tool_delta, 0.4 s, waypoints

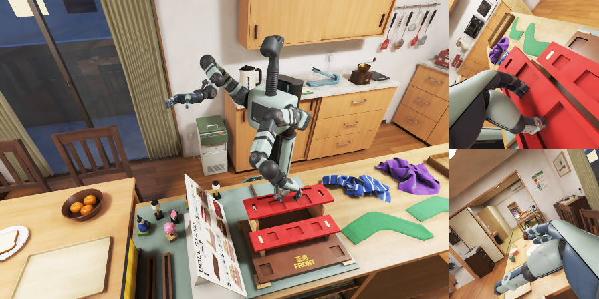R -236 483 957, -30 8 -95, -95 -8 30, 81, tips 13 -10 103, 18 89 104, 3 90 105, -11 90 102. L 240 744 607, 1 100 -1, -97 1 -23, 46, tips 13 -8 105, 20 -66 105, 6 -66 105, -9 -35 47. Base. Camera 942, -2 62 79, 100 3 0

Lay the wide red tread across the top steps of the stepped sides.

R500500499500500500500 L503500502500502501485t501482498i499510499m500509498r500500500 B499500500
